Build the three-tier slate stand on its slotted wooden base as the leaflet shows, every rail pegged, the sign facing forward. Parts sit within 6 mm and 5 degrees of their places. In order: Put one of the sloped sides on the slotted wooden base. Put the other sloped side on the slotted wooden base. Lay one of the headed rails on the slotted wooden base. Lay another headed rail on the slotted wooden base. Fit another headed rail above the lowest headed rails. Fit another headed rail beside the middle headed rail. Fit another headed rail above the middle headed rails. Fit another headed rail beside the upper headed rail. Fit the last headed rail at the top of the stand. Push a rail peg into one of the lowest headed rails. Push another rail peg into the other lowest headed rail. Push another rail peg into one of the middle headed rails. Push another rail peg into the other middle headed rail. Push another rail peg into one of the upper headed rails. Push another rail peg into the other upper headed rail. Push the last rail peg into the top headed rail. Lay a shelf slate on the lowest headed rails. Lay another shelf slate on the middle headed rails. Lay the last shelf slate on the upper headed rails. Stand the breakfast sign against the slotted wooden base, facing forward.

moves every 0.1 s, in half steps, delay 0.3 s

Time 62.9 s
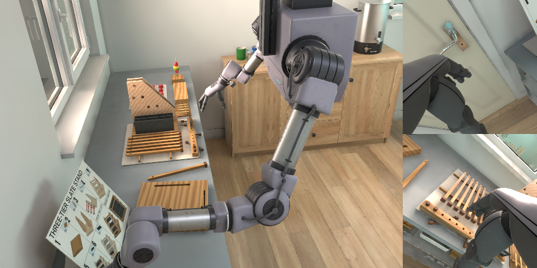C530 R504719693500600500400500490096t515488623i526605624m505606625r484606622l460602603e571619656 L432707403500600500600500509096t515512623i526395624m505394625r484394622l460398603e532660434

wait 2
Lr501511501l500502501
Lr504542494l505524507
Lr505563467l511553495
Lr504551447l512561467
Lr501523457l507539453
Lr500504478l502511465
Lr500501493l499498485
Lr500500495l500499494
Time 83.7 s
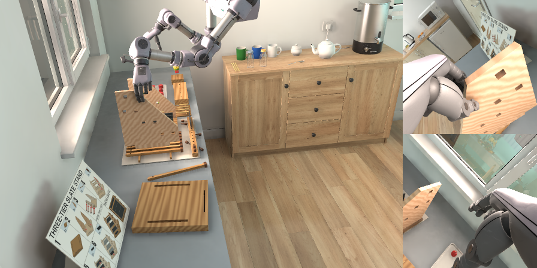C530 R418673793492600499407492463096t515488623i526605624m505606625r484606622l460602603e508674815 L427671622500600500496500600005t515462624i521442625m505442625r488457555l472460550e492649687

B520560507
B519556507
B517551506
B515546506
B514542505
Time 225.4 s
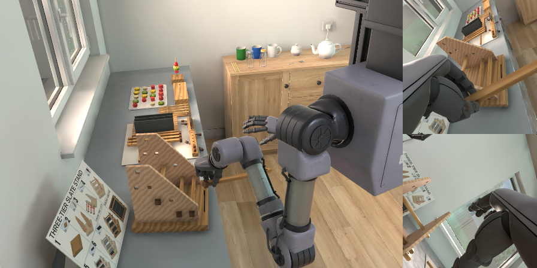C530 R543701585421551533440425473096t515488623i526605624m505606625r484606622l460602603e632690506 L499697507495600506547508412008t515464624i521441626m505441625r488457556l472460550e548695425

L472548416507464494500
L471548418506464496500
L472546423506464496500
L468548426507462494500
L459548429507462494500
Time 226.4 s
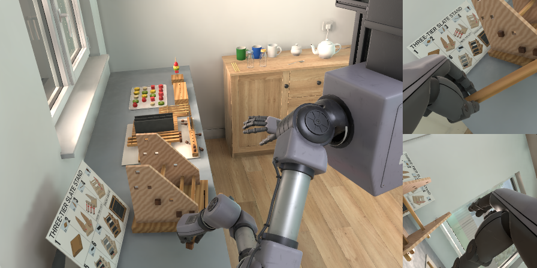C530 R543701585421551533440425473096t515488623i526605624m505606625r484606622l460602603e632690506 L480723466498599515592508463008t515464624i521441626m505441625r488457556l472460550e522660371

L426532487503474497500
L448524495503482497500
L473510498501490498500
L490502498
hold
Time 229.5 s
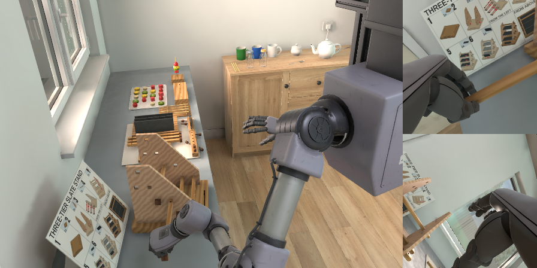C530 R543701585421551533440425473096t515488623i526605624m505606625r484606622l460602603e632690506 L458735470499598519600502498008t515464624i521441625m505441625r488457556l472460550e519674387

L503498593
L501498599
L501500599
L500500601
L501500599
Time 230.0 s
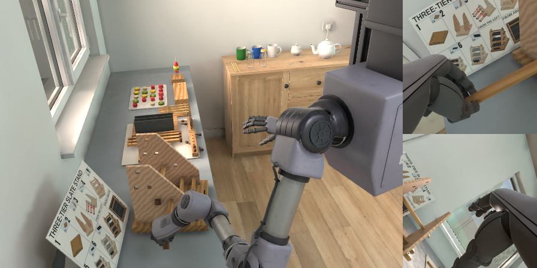C530 R543701585421551533440425473096t515488623i526605624m505606625r484606622l460602603e632690506 L458735485499598519600502498008t515464624i521441625m505441625r488457556l472460550e525686404

L501498599
L501498597
L501498582
L499500558
L500500528
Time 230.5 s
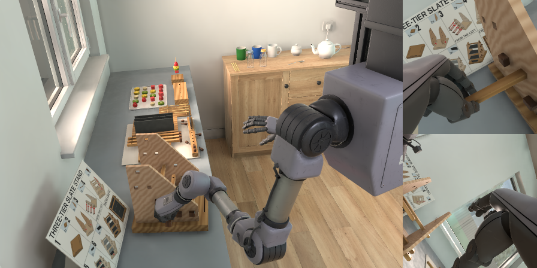C530 R543701585421551533440425473096t515488623i526605624m505606625r484606622l460602603e632690506 L458735509499598519600502498008t515464624i521441625m505441625r488457556l472460550e531693435

L501498509502500501500
hold
hold
L500498500499498502500
L500498500497496501500
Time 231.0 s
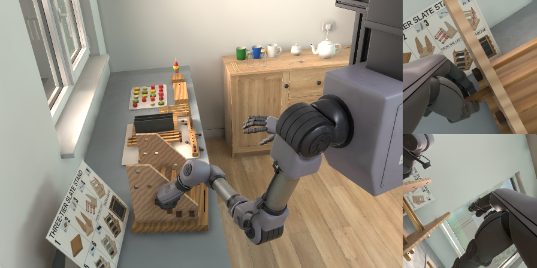C530 R543701585421551533440425473096t515488623i526605624m505606625r484606622l460602603e632690506 L458735525499598519600502498008t516464624i521441625m505442625r488457556l472460550e533692449

hold
L499498502498500499500
hold
hold
Lt504467484
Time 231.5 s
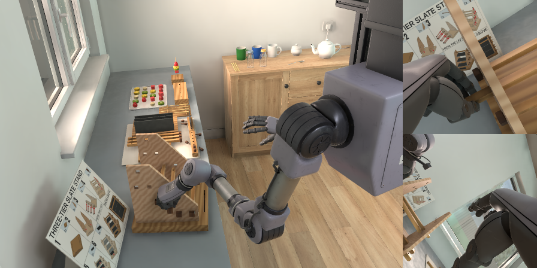C530 R543701585421551533440425473096t515488623i526605624m505606625r484606622l460602603e632690506 L459735525498598518600502500008t516464624i521441625m505442625r488457556l472460550e533692450

L498500499
L498500499503500499500
L498500499504502500500
L498502499506502500500
L498502499504502500500
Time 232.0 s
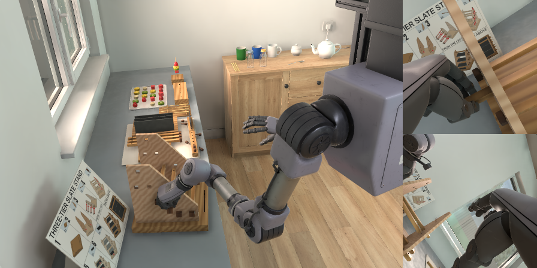C530 R543701585421551533440425473096t515488623i526605624m505606625r484606622l460602603e632690506 L458735525498599517600502499008t515464624i521441625m505442625r488457556l472460550e533692450

hold
L500500500502502501500
hold
hold
hold
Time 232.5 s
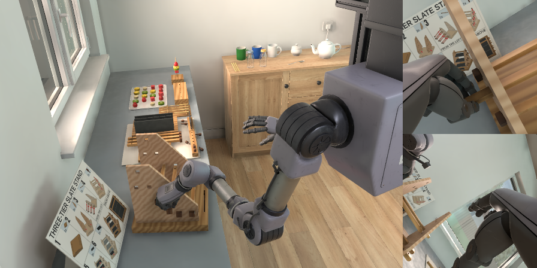C530 R543701585421551533440425473096t515488623i526605624m505606625r484606622l460602603e632690506 L458735525499598520600502498008t515464624i521442625m505441625r488457556l472460550e532692448

hold
L500498506
L501498515
L501500520
L500500517
L499498515
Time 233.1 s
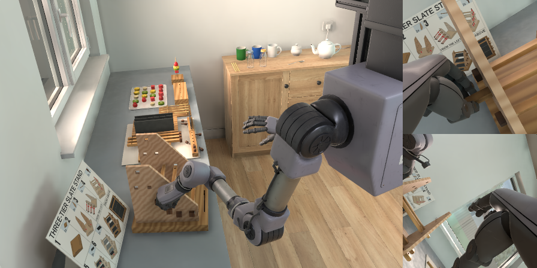C530 R543701584421551533440425473096t515488623i526605624m505606625r484606622l460602603e632690506 L458735525498598521600502497008t515464624i521442625m505442625r488457556l472460550e532692448

L499498513
hold
L500498504
hold
hold
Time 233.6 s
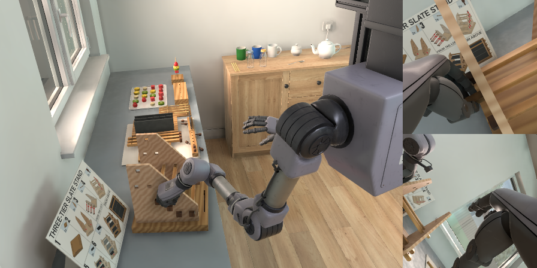C530 R543701585421551533440425473096t515488623i526605624m505606625r484606622l460602603e632690506 L458735529498598521600502497008t515464624i521442625m505442625r488457556l472460550e532692452

L499500502t504475490i499517493m500512495
Lt501491497i500506498m500504498
Lt500501500i500499500m500499500
hold
L501500498i500499500m500499500
Lt500500499i500499500m500499500
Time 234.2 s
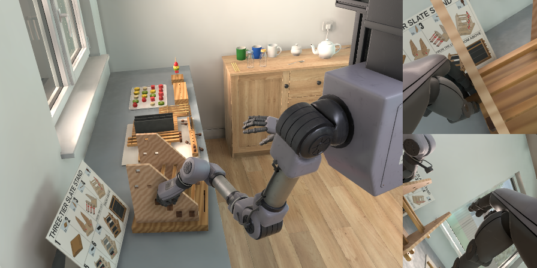C530 R543701585421551533440425473096t515488623i526605624m505606625r484606622l460602603e632690506 L458735530498598521600502497009t515465624i521441625m505441625r488457556l472460550e532691453

Lt500502500i500497500m500497500
Lt500507500i501493500m500493500r500501503l500501503
Lt500510500i501492499m500490500r500502506l501502505
Li501493499r500502508l501503506
Li500496500m500496500l500501505
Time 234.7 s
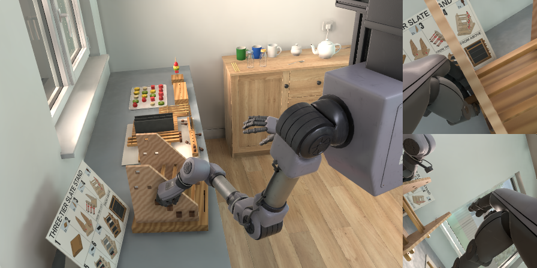C530 R543701585421551533440425473096t515488623i526605624m505606625r484606622l460602603e632690506 L458735530498598521600502497014t515467624i522439626m505439625r488457556l472460550e533692453

Lt500501500r500501504l500500504
hold
Lr500500502
L499500497
L499500480496498499500
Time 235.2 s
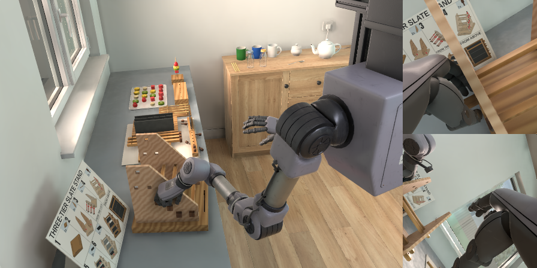C530 R543701585421551533440425473096t515488623i526605624m505606625r484606622l460602603e632690506 L458735530498598521600502497033t515477624i523429625m505429625r489460565l473462558e533692453

L500500460493498497500
L502502445490498498500
L505502442490498498500
L521502461
L533500487
L528500515
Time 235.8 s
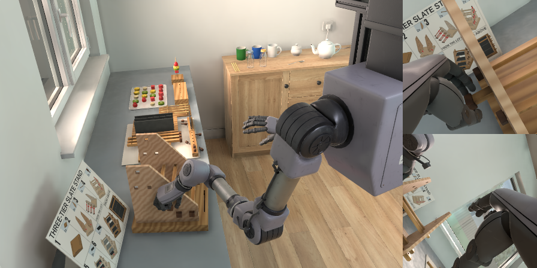C530 R543701585421551533440425473096t515488623i526605624m505606625r484606622l460602603e632690506 L458735522499599517600501498032t515477624i523429625m505429625r489460566l473462559e532692448

L513502533
L503500537
L500498532
L501500524
L499500519
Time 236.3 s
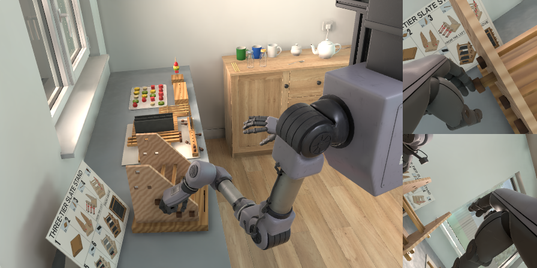C530 R543701585421551533440425473096t515488623i526605624m505606625r484606622l460602603e632690506 L464735519500599514600500499032t515477624i523429626m505429625r489460566l473462559e536693447

L499500513
hold
hold
hold
L501492481
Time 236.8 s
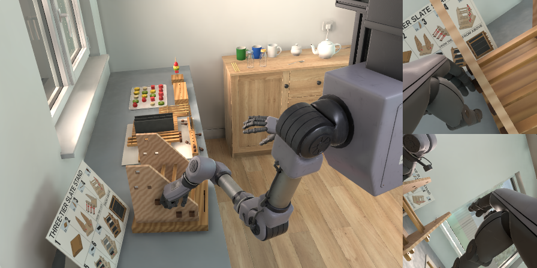C530 R543701585421551533440425473096t515488623i526605624m505606625r484606622l460602603e632690506 L464735527500599514600500499032t515477624i523430625m505429625r489460566l473462559e537692453

L500480460
L502460443498498499500
L508444439498494499500
L526454433500484500500
L543478427500472500500
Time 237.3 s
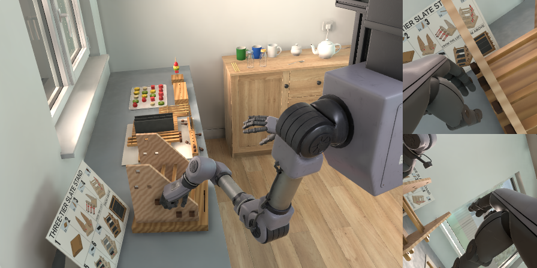C530 R543701585421551533440425473096t515488623i526605624m505606625r484606622l460602603e632690506 L464733523500599514600500499032t515477624i523430625m505429625r489460566l473462559e537693449

L553494424501466498500
L554496426501466498500
L552494426498466499500
L555494425498464499500
L554496426498466499500
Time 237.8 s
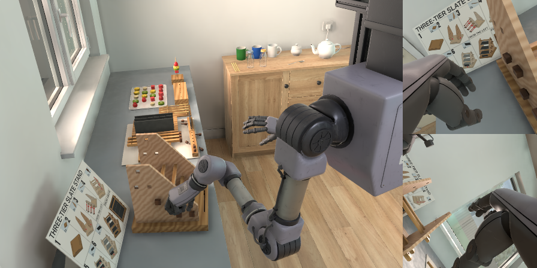C530 R543701585421551533440425473096t515488623i526605624m505606625r484606622l460602603e632690506 L472724505497599514599500517032t515477624i523430625m505429625r489460566l473462559e543695436

L551496429498468499500
L541498443500472500500
L530498460500480500500
L517498479498490499500
hold
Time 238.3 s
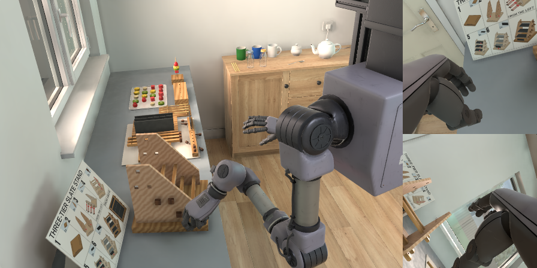C530 R543701585421551533440425473096t515488623i526605624m505606625r484606622l460602603e632690506 L486723485493599513589500546032t515477624i523430625m505429625r489460566l473462559e558695426

hold
L499500502500500500500
hold
B502498501
B506496502
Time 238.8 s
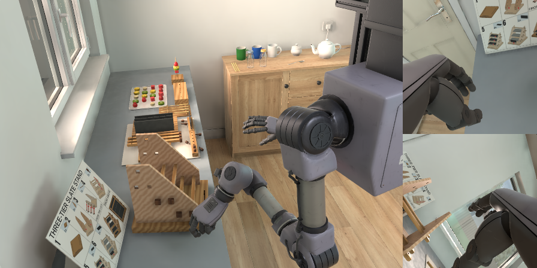C530 R543701585421551533440425473096t515488623i526605624m505606625r484606622l460602603e632690506 L490722480492599512584500554032t515477624i523430625m505429625r489460566l473462559e562695424

B510493503
L499500502 B513490505
B517486507
B521483508
B525481509
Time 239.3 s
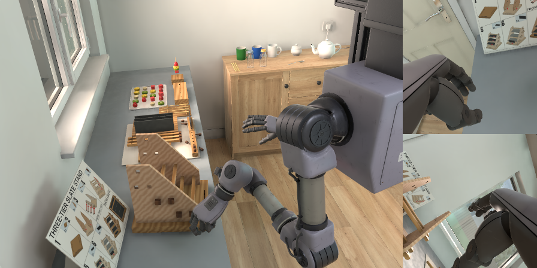C530 R543701588420551532440425473096t515488623i526605624m505606625r484606622l460602603e632690509 L490722482492599512584500554032t515477624i523430625m505429625r489460566l473462559e563695427

B529479511
B532476512
B535473513
B538471515
B541469516
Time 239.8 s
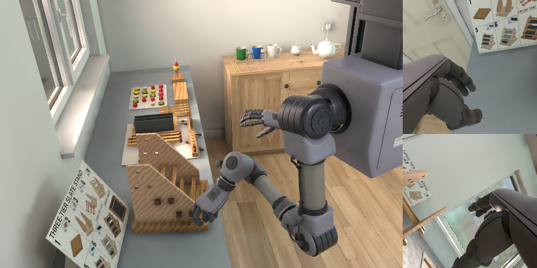C530 R541701599420551530441425471096t515488623i526605624m505606625r484606622l460602603e633690525 L492722492492599511582500557032t515477624i523430625m505429625r489460566l473462559e567695440

B545466517
B547464518
B550462519
L499500502 B551462519
B554460520
